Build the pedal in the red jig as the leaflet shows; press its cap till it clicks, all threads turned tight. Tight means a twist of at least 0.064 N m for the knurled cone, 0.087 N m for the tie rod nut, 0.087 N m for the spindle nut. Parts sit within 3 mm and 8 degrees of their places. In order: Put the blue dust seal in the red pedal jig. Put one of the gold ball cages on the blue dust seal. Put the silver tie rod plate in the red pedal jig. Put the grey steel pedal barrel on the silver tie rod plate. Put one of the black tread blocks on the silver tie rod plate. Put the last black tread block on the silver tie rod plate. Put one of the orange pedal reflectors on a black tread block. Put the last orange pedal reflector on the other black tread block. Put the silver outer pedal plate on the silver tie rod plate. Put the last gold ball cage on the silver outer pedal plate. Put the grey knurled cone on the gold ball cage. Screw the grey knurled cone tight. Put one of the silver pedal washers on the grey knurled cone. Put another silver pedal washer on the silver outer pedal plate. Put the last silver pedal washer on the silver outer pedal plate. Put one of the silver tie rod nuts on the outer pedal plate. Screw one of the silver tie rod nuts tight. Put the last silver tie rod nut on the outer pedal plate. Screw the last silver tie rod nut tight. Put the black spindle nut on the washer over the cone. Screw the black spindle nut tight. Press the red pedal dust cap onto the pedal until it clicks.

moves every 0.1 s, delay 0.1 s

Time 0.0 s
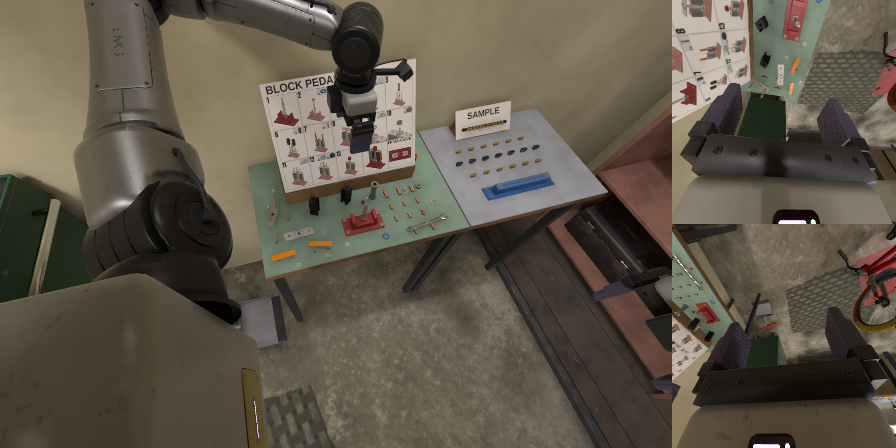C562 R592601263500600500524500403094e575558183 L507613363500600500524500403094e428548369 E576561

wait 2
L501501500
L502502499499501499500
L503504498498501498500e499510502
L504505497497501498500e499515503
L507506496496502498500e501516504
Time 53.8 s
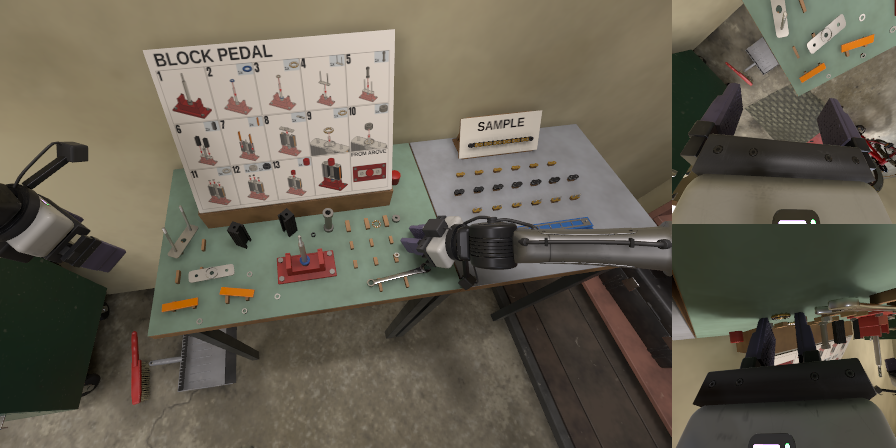C561 R540650323444571543440500420027e629574275 L405606300509598515584500445094e356564225 E492560

R500500500500500500497
hold
R500500500500500500497
hold
R500500500500500500497
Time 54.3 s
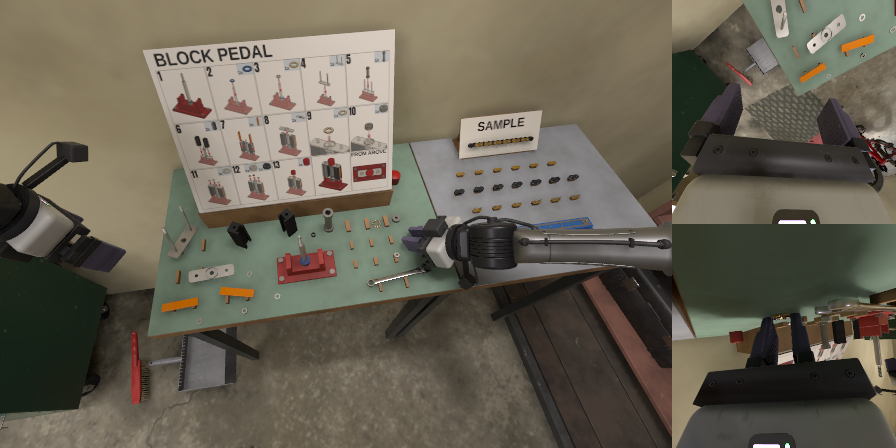C561 R540650323444571543440500420019e629574275 L405606300509598515584500445094e356564225 E492560

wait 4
R497491499
R491482498
R477475495
R463473492
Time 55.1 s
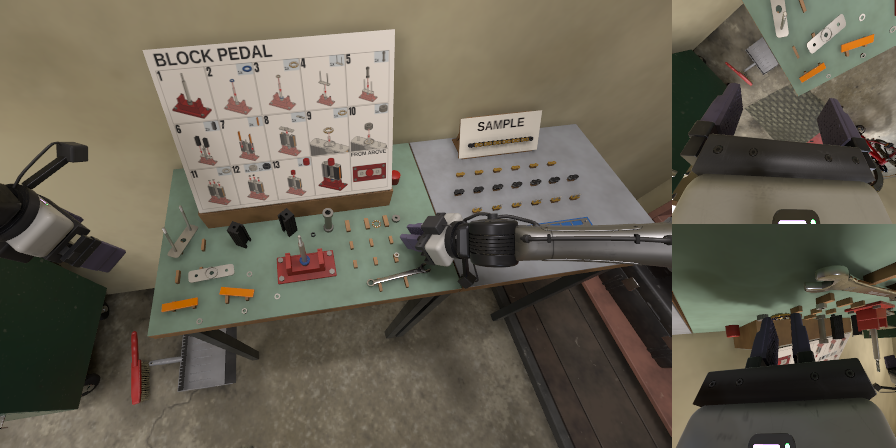C561 R537645323444571543440500420019e629572275 L405606300509598515584500445094e356564225 E492560

R454470490
R452470489
R453469489
R453469489
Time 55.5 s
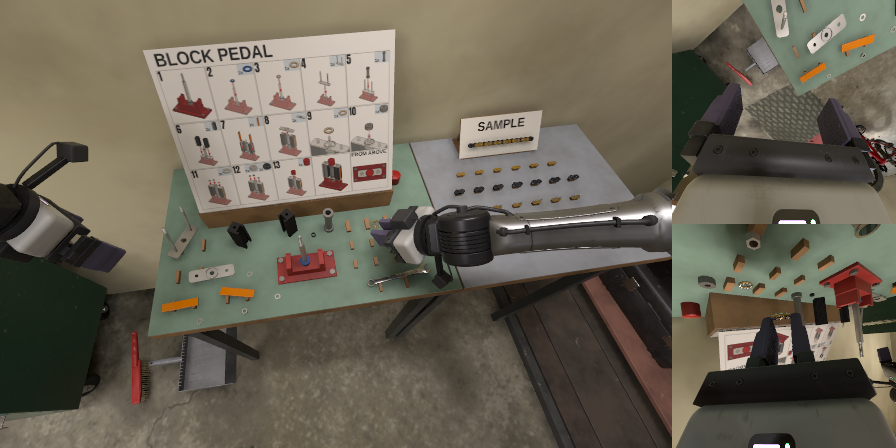C561 R518633318444571543440500420019e620568283 L405606300509599515584500445094e356564225 E492560

R453469489
R452470489
R452470489
R453470489
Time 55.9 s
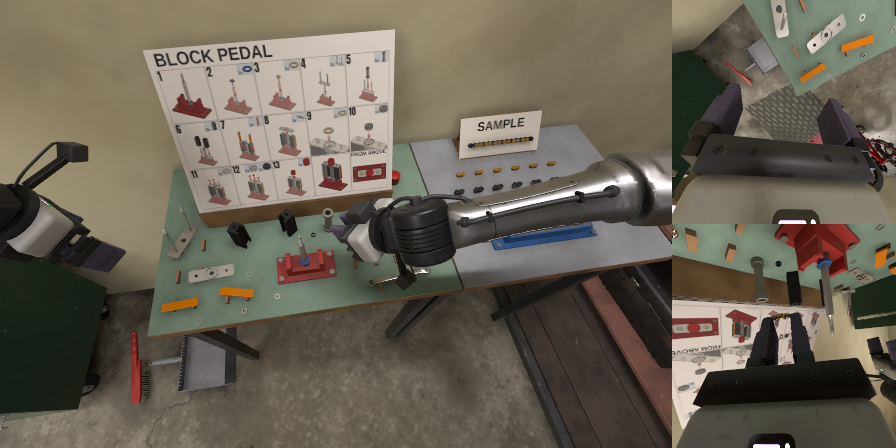C561 R499620314444571543440500420019e605562293 L405606300509599515584500445094e356564225 E492560

R456472490
R461478491
R475494494
R489509497
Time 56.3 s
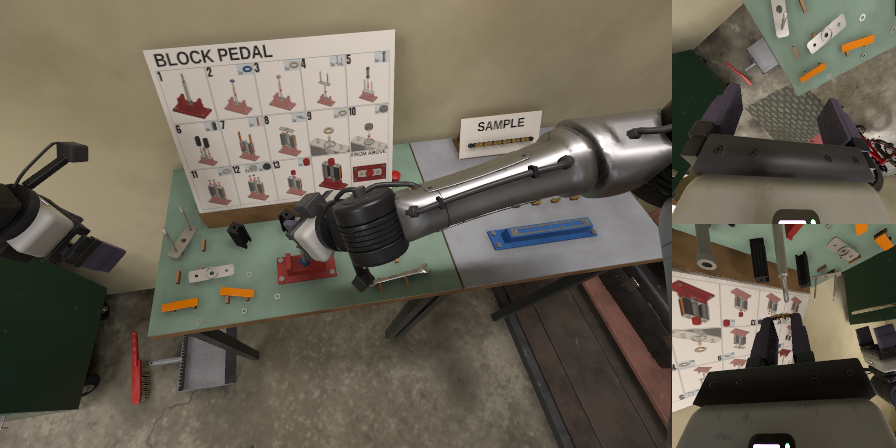C561 R481610310444571543440500420019e587555299 L405606300509599515584500445094e356564225 E492560

R498511499
hold
hold
hold
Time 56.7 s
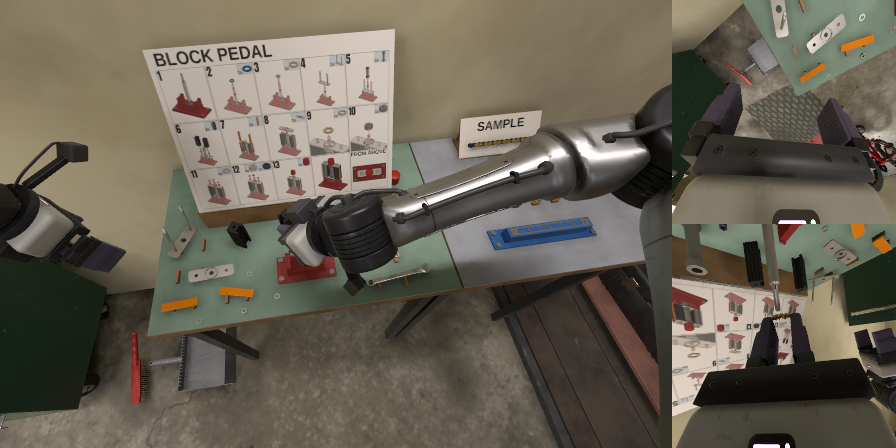C561 R480613310444571543440500420019e583557300 L405606300509598515584500445094e356564225 E492560

hold
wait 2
R501504501
R501509502
R501515501
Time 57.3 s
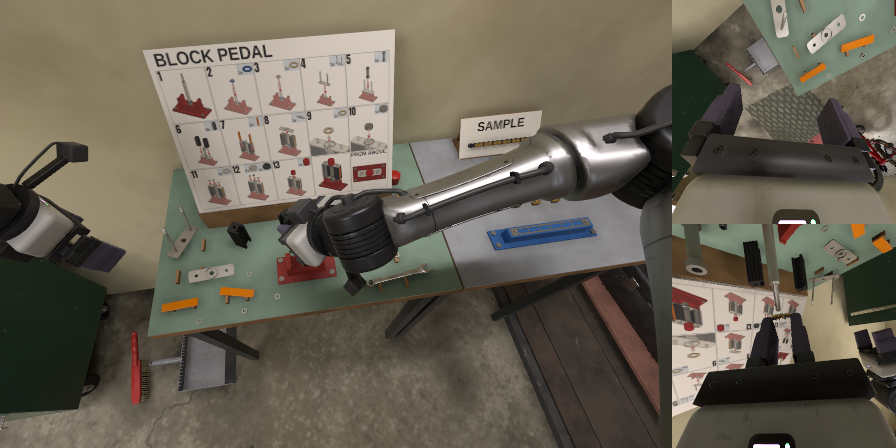C561 R480613310444571543440500420019e584557300 L405606300509598515584500445094e356564225 E492560

R500518500
R500516500
R500514500
R500515500
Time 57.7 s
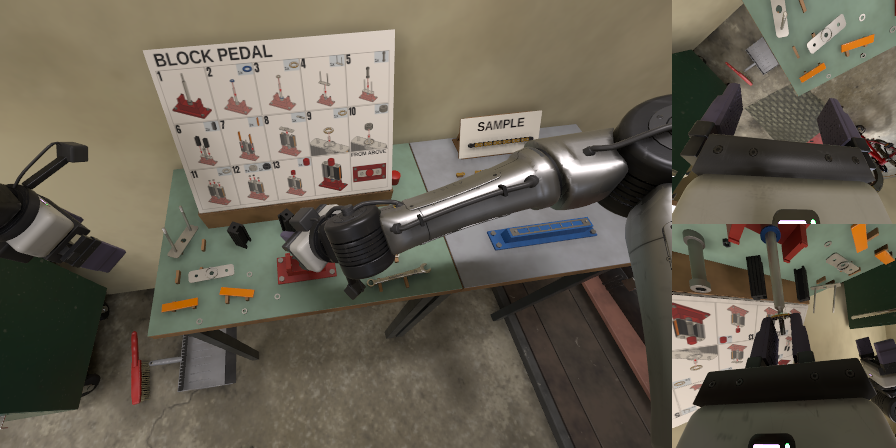C561 R480620310444571543440500420019e583562301 L405606300509598515584500445094e356564225 E492560

R500520500
R500525500
R500528500
R500528500
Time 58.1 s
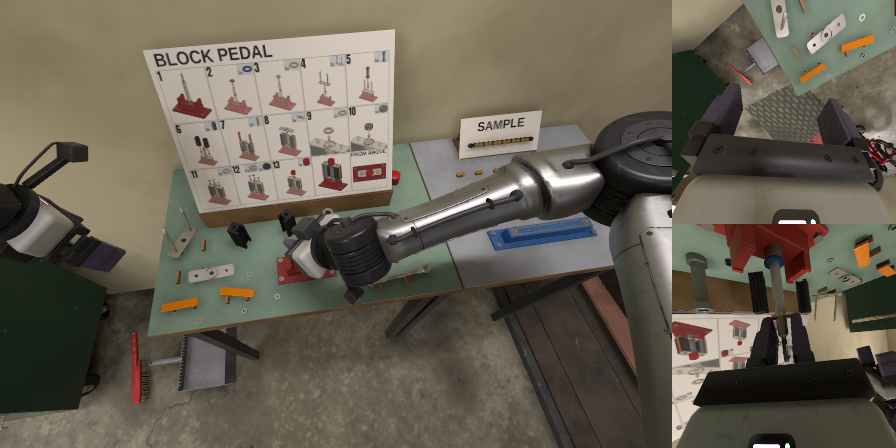C561 R480628310444571543440500420019e583569302 L405606300509598515584500445094e356564225 E492560

R500525500
R500519500
R500512500
hold
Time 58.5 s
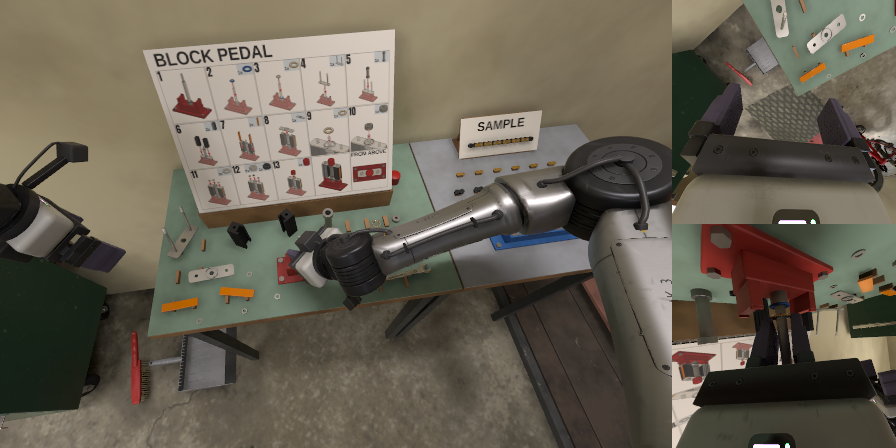C561 R480638310444571543440500420019e582577302 L405606300509598515584500445094e356564225 E492560

hold
R500501500
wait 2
R500501500500500500507
L500500500
hold
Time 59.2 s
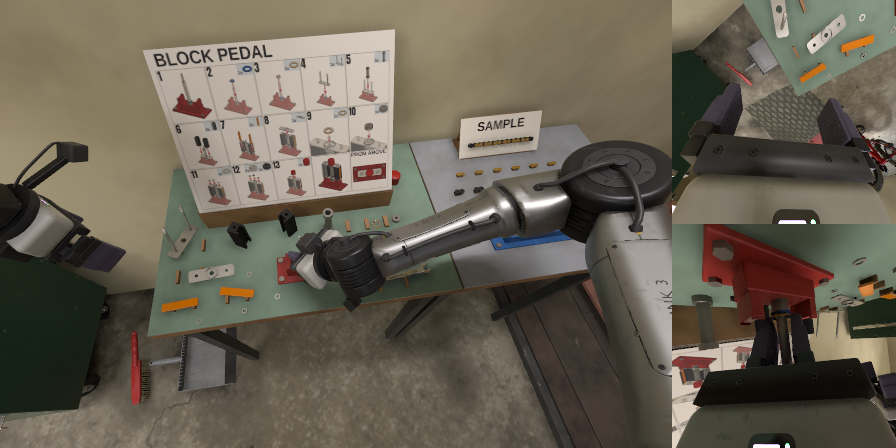C561 R480639310443571543440500420019e582578302 L405606300509598515584500445094e356564225 E492560

hold
R503496498
R508489494
R514482490
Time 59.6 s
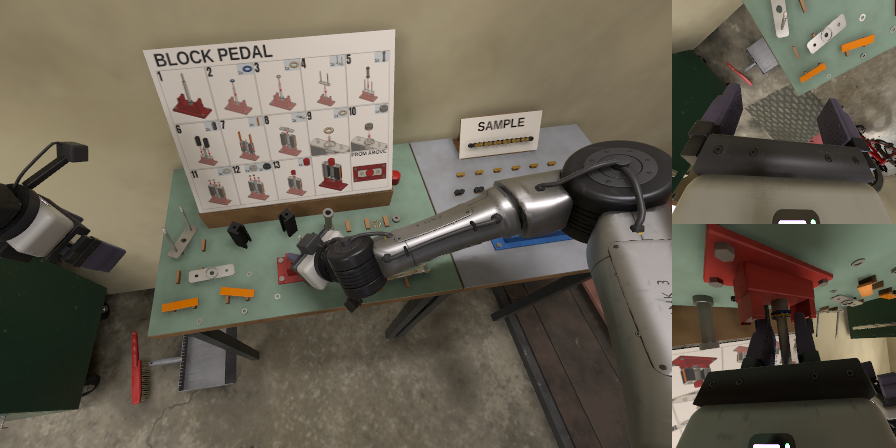C561 R481639310443571543440500420026e582578302 L405606300509598515584500445094e356564225 E492560

R519478488500502499500
R524477489499507498500
R528478493497514497500
R533481500494524495500
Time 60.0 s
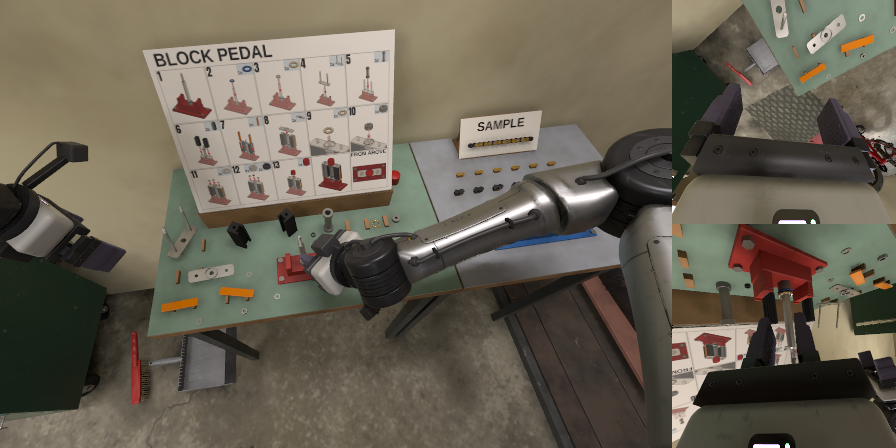C561 R490629305448572546435501424026e589572300 L405606300509598515584500445094e356564225 E492560

R538485506491535494500
R541489510489543493500e501484500
R542490511488546494500e499485499
R541490511487546496500
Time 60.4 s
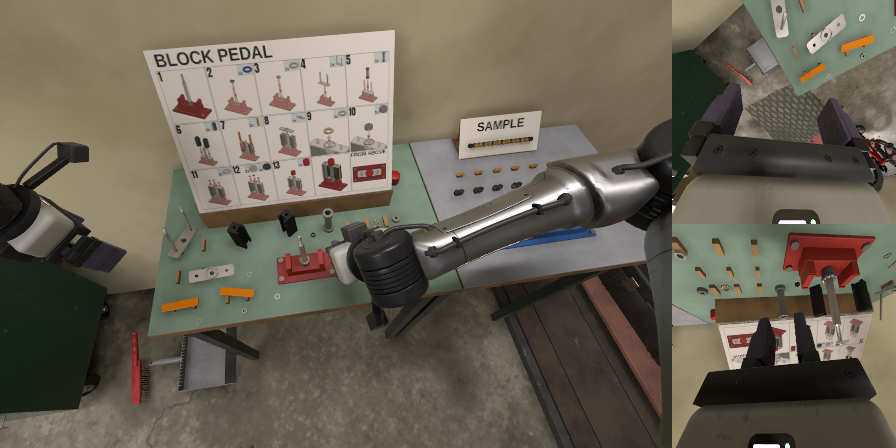C561 R505624307480582554406499466026e592566299 L405606300509598515584500445094e356565225 E492560

R541490510486546499500
R541489509486547501500 L501499502500496500481e501494502
R540490509486547503500 L502500507500488501500
R538490508487546505500 L504502514500477503500
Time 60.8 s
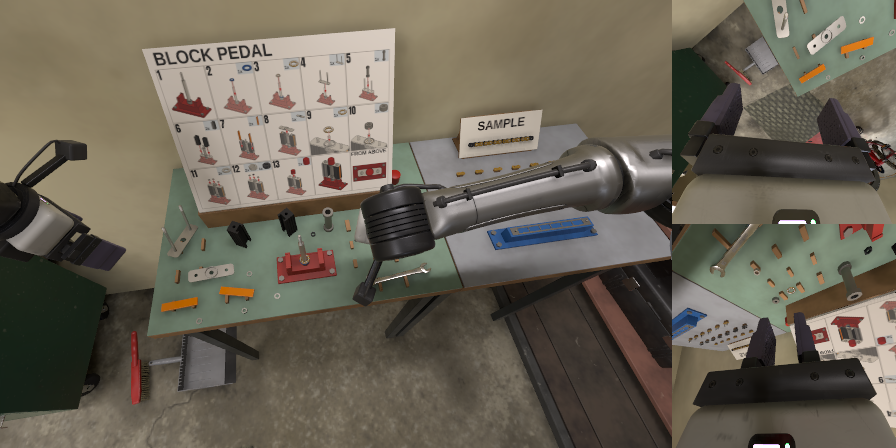C561 R522619311512591539405499531026e596562297 L406606300509599515586500449094e356564225 E492560

R537490508488546507500 L506509520499465504500
R537489508490546509500 L507513523499456504500
R536489508491546511500e532500481 L507515525498452504500
R535489508493545512500 L507515524497451504500
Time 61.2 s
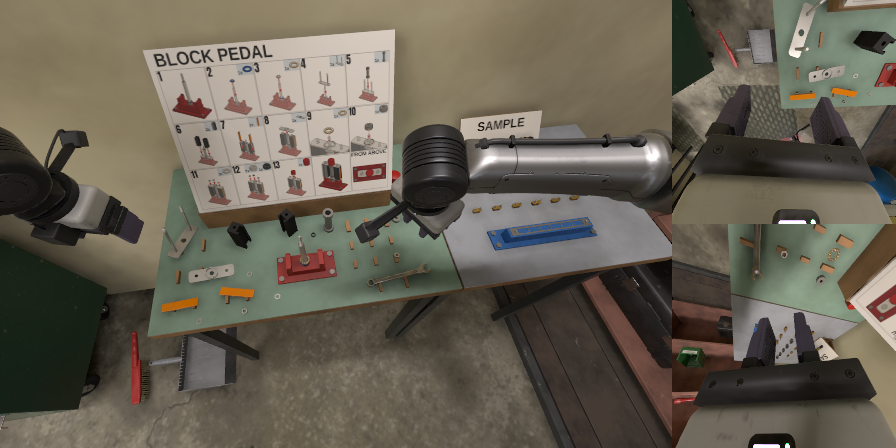C561 R538615314517598513444499583026e607563291 L408610308495599514600505499075e360563235 E492560

R534489510496545513500 L507515524496451504500e524498539
R533489510498545513500 L507515523496452503500e525499537
R533489511500545514500 L508515522496452503500e525502534
R532490511502543513500 L508516521496452502500e524506530
